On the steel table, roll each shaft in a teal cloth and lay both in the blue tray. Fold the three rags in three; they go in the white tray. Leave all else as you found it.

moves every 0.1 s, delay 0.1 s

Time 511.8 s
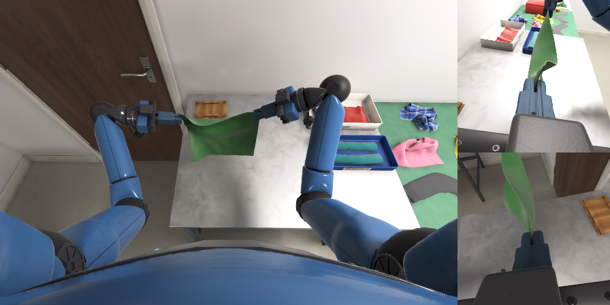C560 R521631359419557511508491599002e559644286 L460636358597524511509509401002e432646280 E500560

R493497471498504500500 L493497472500497493500
R494498475498503500500 L494497475500498494500
R495498481499502500500 L495498480499499495500
R497499490499501500500 L497499490
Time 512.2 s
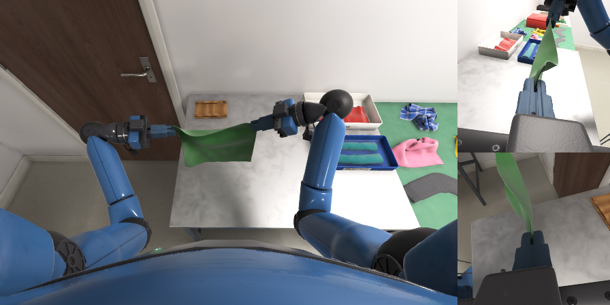C560 R517630345420557515515494599002e558648276 L456635345598513516515506401002e434650268 E500560

L499500498
hold
hold
hold
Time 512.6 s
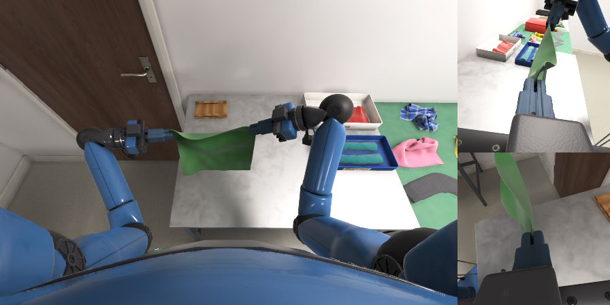C560 R517629343420557516516495599002e557649274 L456635342598511516515505401002e435651265 E500560

R500501499 L500501499
R500507499e500508499 L500507499e500507499
R500515499e500516499 L500515500e500516499
R500521500e500521498 L500521501e501521499
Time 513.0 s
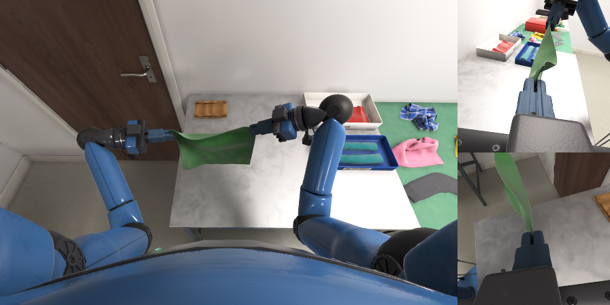C560 R517630343420557516516495599002e557649274 L455635342598511516515505401002e435651265 E500560

R500525501e500522496 L500525501e501521498
R500523501e500521497 L500523500e501521499
R500519500e500520499 L500520499e500520499
R500518499e500519500 L500518499e500520500
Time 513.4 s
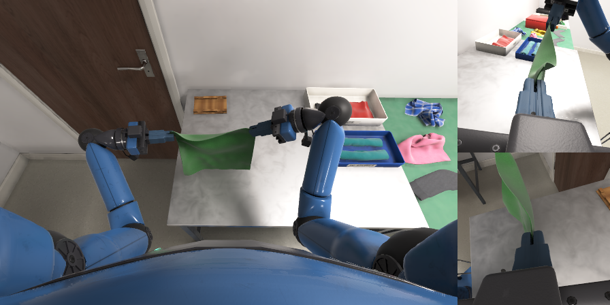C561 R517631342420557516516495599002e557649273 L456636342598511516515505401002e435651265 E500560

R500519499e500520500 L500518500e500520500
R500517500e500520501 L500517500e500520500
R500511501e501517504 L500512500e499518501
R500504500
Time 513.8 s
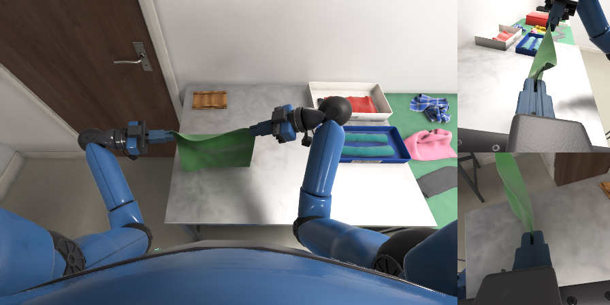C560 R517631342420557516516495599002e557649273 L456636342598511516515505401002e435651265 E500560

hold
hold
hold
hold
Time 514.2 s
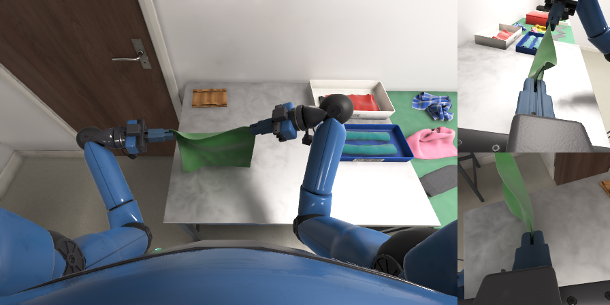C561 R517629342420557516515495599002e557649274 L456635342598511516515505401002e435651265 E500560

hold
hold
hold
hold
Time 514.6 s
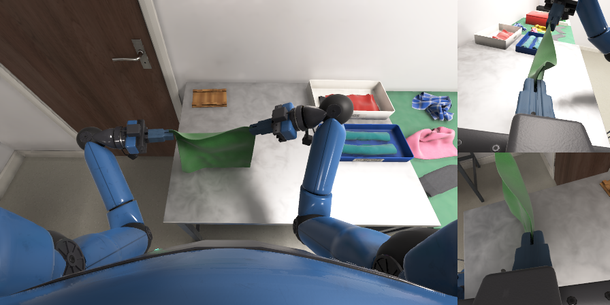C560 R517630342420557516516495599002e557649274 L456635342598511516515505401002e435651265 E500560

hold
hold
hold
hold
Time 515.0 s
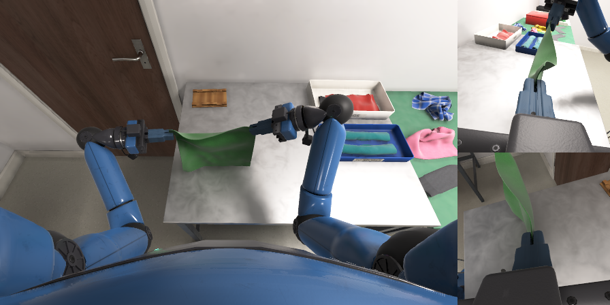C560 R517629342420557516516495599002e557649274 L456635342598511516515505401002e435651265 E500560

hold
hold
hold
hold
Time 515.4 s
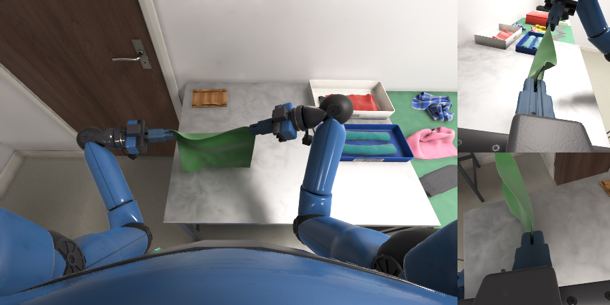C560 R517630342420557516516495599002e557649274 L456635342598511516515505401002e435651265 E500560

hold
hold
hold
hold
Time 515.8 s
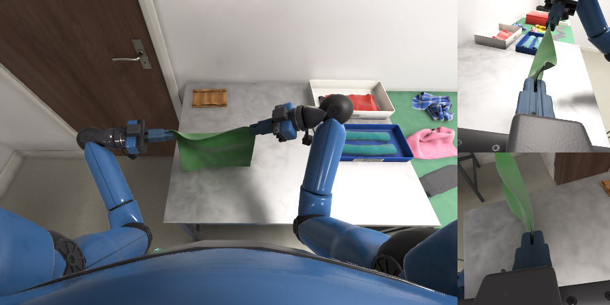C560 R517630342420557516516495599002e557649274 L456635342598511516515505401002e435651265 E500560

hold
hold
hold
R500502502499500501500 L499502501499500499500
